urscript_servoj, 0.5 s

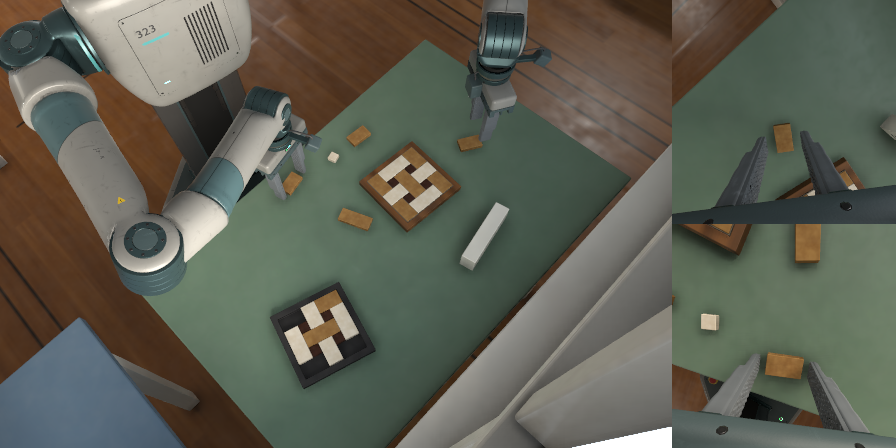R joints 87 3 -104 128 -101 81 -78, 334 56 18, 0 0 -100, 42 -91 0, 65. L joints 107 75 -115 118 89 -80 -67, 485 448 74, 1 0 -100, 94 -34 1, 45. Torso joints 610. Base. Camera 951 -109 1096, -40 16 -90, 54 84 -8
servoj([1.5243, 0.0580, -1.8076, 2.2400, -1.7647, 1.4168, -1.3693]) # right
rq_move(125) # right
servoj([1.8597, 1.3004, -2.0019, 2.0522, 1.5587, -1.3936, -1.1767]) # left
rq_move(164) # left
set_torso([0.610])
set_base([0.000, 0.000, 0.0000])

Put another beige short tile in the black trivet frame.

servoj([1.5411, 0.0580, -1.7871, 2.2471, -1.7375, 1.4241, -1.3674]) # right
rq_move(170) # right
set_base([0.000, 0.000, 0.0004])
